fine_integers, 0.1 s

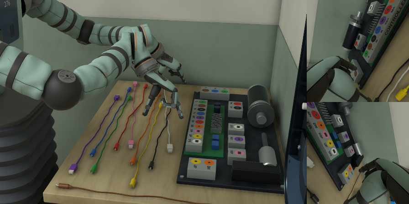R 516 -5 988, 0 -41 -91, 100 0 0, 60, tips 13 -11 103, 13 88 104, 5 37 62. L 494 362 947, -3 40 -92, -100 -6 0, 60, tips 13 11 103, 13 -88 104, 5 -37 62. Base. Camera 650 -1051 1484, -14 91 -40, 99 16 1
51623,-511,98846,19859,19880,-4325,5997,1275,-1052,10324,1307,8758,10436,473,3652,6233,49378,36204,94666,-20569,19448,4305,6005,1274,1053,10324,1303,-8765,10433,523,-3659,6235,0,0,0

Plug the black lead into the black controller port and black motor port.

51543,-649,98992,19859,19882,-4318,6018,1258,-1031,10331,1366,8898,10427,471,3651,6223,49375,36228,94664,-20559,19435,4308,6015,1272,1029,10333,1364,-8901,10426,561,-3643,6203,-10,16,0
